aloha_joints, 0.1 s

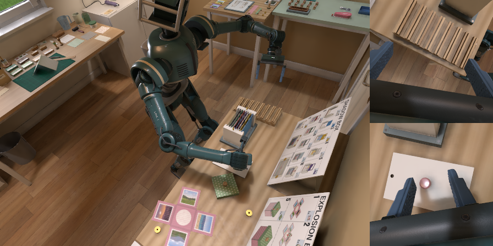R joints 55 32 -40 61 -95 105 -96, 521 -225 70, -26 50 -83, 89 45 0, 50. L joints 60 64 -52 106 -79 75 -38, 466 228 180, 16 -54 -82, -96 -28 -1, 110. Torso joints 396. Base. Camera 729 -748 1011, -44 46 -77, 81 58 -12
[1.041, 1.115, -0.906, 1.852, -1.383, 1.312, -0.658, 1.00, 0.962, 0.558, -0.696, 1.071, -1.665, 1.831, -1.683, 0.45, 0.396, 0.000, 0.000, 0.000]

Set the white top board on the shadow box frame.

[1.042, 1.115, -0.906, 1.854, -1.383, 1.314, -0.656, 1.00, 0.951, 0.615, -0.751, 1.146, -1.590, 1.819, -1.676, 0.45, 0.395, 0.000, 0.000, 0.000]
